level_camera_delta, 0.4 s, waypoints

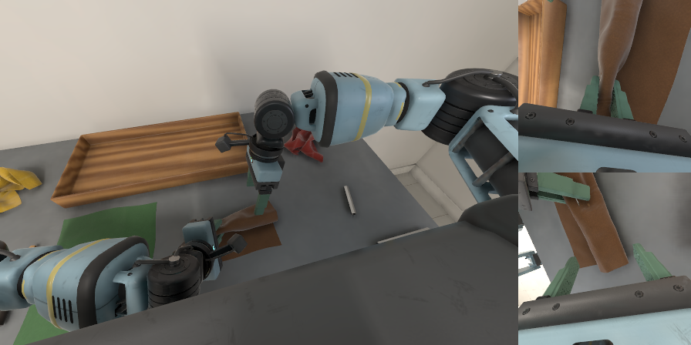R -10 408 253, -17 96 -22, -23 18 96, 84. L -103 470 193, 9 69 71, 17 70 -70, 18. Base. Head -14 52. Camera 499, 0 78 62, 100 0 0

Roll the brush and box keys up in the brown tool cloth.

R479520479513499499500 L500500500500500500499 B500500500
